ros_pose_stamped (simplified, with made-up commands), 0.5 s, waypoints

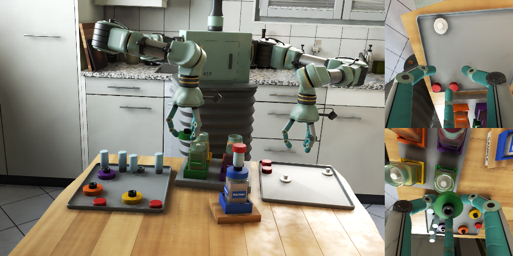R 460 -182 173, 0 -1 -100, 79 -61 1, 51, tips 0 -35 146, 29 17 146, -28 16 146. L 424 225 110, 0 -1 -100, 99 15 0, 58, tips 0 37 146, 32 -19 147, -32 -18 146. Base. Camera 1587 -380 525, -94 18 -28, 18 98 4
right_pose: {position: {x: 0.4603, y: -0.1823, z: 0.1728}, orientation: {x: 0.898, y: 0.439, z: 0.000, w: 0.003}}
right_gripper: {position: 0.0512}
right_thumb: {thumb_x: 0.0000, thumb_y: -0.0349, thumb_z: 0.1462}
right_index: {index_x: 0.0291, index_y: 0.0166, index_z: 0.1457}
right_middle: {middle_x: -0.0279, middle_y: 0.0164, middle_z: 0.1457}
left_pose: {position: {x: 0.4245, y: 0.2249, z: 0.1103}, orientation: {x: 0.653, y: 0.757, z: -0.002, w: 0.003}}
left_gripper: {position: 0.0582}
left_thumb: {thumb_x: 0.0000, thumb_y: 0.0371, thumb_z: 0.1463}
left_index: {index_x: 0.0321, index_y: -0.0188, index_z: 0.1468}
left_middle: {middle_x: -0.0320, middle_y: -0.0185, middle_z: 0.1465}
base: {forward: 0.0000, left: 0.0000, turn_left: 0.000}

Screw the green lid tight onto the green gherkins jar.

right_pose: {position: {x: 0.4525, y: -0.1440, z: 0.1810}, orientation: {x: 0.722, y: 0.692, z: 0.000, w: 0.002}}
right_gripper: {position: 0.0359}
right_thumb: {thumb_x: 0.0000, thumb_y: -0.0189, thumb_z: 0.1412}
right_index: {index_x: 0.0091, index_y: 0.0046, index_z: 0.1377}
right_middle: {middle_x: -0.0089, middle_y: 0.0053, middle_z: 0.1376}
left_pose: {position: {x: 0.4426, y: 0.3280, z: 0.0600}, orientation: {x: 0.647, y: 0.763, z: 0.002, w: 0.001}}
left_gripper: {position: 0.0577}
left_thumb: {thumb_x: 0.0000, thumb_y: 0.0372, thumb_z: 0.1462}
left_index: {index_x: 0.0319, index_y: -0.0188, index_z: 0.1468}
left_middle: {middle_x: -0.0317, middle_y: -0.0178, middle_z: 0.1463}
base: {forward: 0.0001, left: 0.0000, turn_left: 0.000}
